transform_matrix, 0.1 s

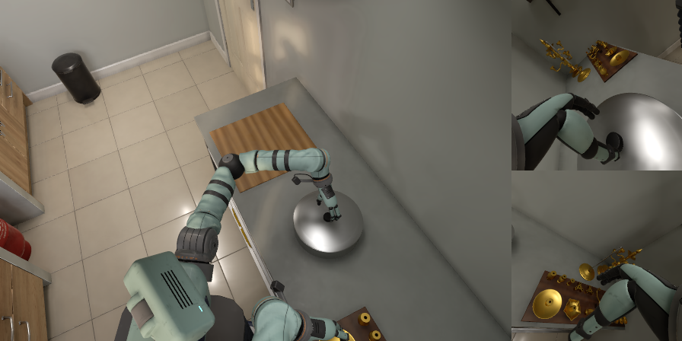R 404 21 368, 0 0 -100, 100 0 0, 81, tips 13 -10 103, 18 89 104, 3 90 105. L 445 443 158, -4 -2 -100, -61 79 1, 61, tips 13 -3 105, 18 -76 106, 4 -76 105. Base. Camera 349 -117 1232, -12 55 -82, 99 9 -9
right matrix: -0.002 1.000 -0.002 0.404 1.000 0.002 -0.004 0.021 -0.004 -0.002 -1.000 0.368; gripper: 0.081; thumb: 0.013 -0.010 0.103; index: 0.018 0.089 0.104; middle: 0.003 0.090 0.105
left matrix: -0.788 -0.614 -0.038 0.445 -0.614 0.789 -0.022 0.443 0.044 0.006 -0.999 0.158; gripper: 0.061; thumb: 0.013 -0.003 0.105; index: 0.018 -0.076 0.106; middle: 0.004 -0.076 0.105
base: 0.000 0.000 0.000

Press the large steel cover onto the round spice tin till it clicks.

right matrix: -0.002 1.000 -0.003 0.404 1.000 0.002 -0.004 0.021 -0.004 -0.003 -1.000 0.367
left matrix: -0.789 -0.613 -0.041 0.417 -0.613 0.790 -0.025 0.428 0.048 0.005 -0.999 0.188; middle: 0.004 -0.075 0.105
